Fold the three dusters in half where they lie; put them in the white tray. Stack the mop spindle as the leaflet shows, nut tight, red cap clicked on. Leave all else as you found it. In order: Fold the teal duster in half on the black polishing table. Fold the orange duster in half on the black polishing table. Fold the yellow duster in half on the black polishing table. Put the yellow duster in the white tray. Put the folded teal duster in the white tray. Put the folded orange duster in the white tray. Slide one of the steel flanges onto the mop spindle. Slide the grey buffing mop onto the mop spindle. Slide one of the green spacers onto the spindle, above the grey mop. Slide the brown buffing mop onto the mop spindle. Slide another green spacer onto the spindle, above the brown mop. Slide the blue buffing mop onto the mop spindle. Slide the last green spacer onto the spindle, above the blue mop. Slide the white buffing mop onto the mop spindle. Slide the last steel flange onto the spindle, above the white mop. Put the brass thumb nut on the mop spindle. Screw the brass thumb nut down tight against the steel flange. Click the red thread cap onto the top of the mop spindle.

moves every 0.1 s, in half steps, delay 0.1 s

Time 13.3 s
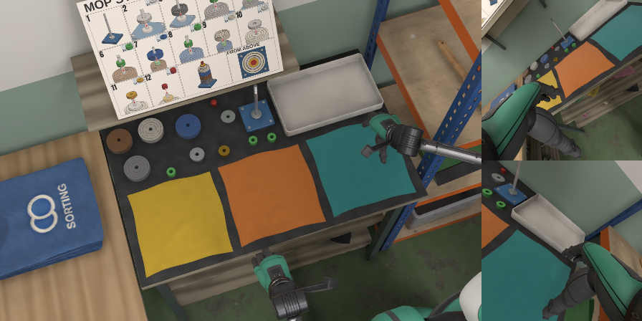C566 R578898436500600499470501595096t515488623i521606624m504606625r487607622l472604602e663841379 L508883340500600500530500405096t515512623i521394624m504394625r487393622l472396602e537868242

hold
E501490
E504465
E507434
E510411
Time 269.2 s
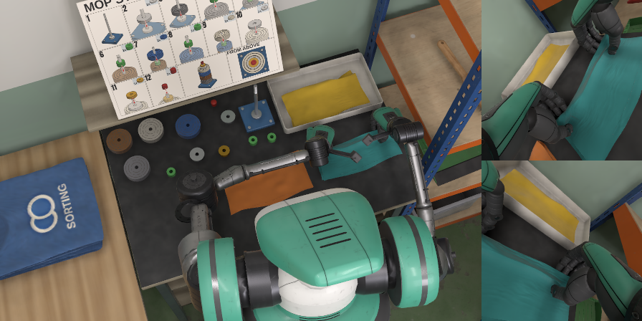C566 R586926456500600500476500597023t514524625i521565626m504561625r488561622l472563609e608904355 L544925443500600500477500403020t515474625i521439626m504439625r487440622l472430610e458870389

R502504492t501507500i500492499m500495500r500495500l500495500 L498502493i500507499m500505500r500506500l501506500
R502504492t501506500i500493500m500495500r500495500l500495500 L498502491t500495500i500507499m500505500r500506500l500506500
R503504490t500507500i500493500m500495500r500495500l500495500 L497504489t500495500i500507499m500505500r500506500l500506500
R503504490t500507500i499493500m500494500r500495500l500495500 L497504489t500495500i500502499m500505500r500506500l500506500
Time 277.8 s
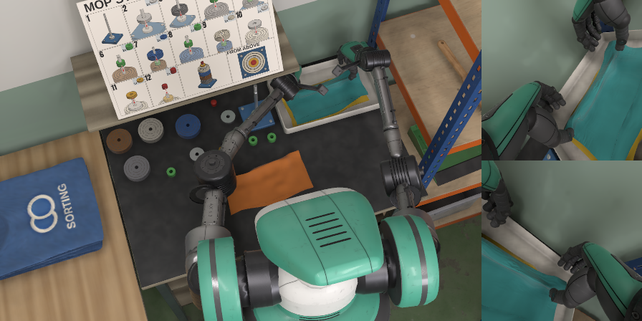C566 R565914505500600502467498594044t515517624i521576626m504576625r487577622l473579609e587875399 L523914492498600506483506402045t515483624i521424625m504423625r487423622l472421609e470855396

R501488496505500503500 L501486496504500501500
R502488494506500502500 L501486496504500501500
R502488494506498502500 L499486496504500501500
R502488494 L502486494504500501500
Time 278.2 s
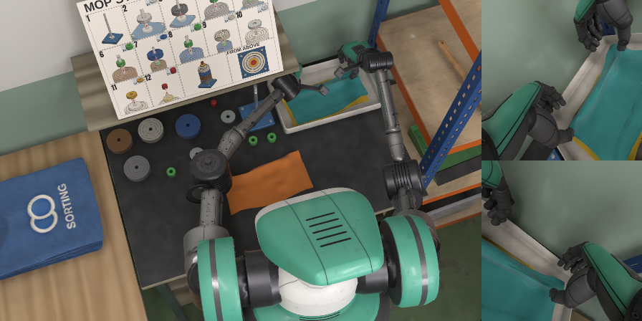C566 R566911504498600506467494594044t515517624i521576626m504576625r487577622l473579609e589878397 L523911491497600509483508402045t515483624i521424625m504423625r487423622l472421609e467854396

R502490494504500501500 L502488494504500501500
R501490496504500501500 L502488494
R502492494504500501500 L500490494502500501500
R502494494 L501490496502500501500
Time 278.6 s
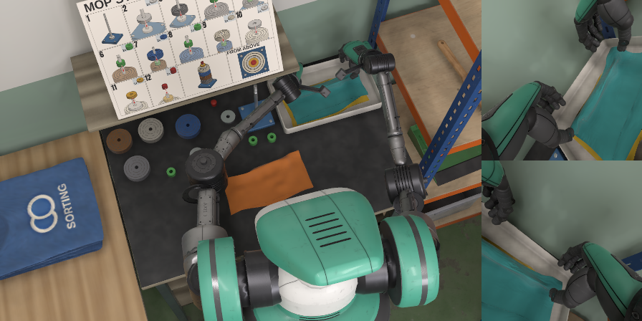C566 R566909504497600509466491594044t515517624i521576626m504576625r487577622l473579609e590880396 L523909490496599511483511402045t515483624i521424625m504423625r487423622l472421609e465854396

R501496498502500501500
hold
hold
R495500495500498500500t500502500i500497500m500498500r500498500l500498500 L505496483t500501500i500498500m500499500r500498500l501498500
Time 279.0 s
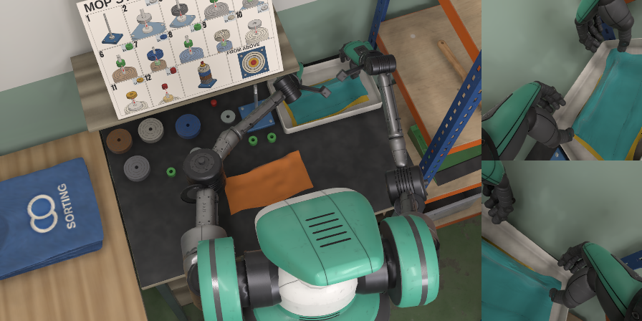C566 R566909503497599510466490594044t515517624i521576626m504576625r487577622l473579609e590880396 L523908490496599512483511402045t515483624i521424625m504423625r487423622l472421609e465854396

R492498492502498501500t500506500i500494500m500495500r500495500l500495500 L509494465498500499500t500503500i500496500m500496500r500496500l501496500
R488498491502498501500i500494500m500495500r500495500l500495500 L512492456
R486500490502496501500t500505500i500494500m500495500r500495500l500495500 L512492454496500499500l500498500
R484500490504496501500t500504500i500495500m500495500r500495500l500495500 L513494452
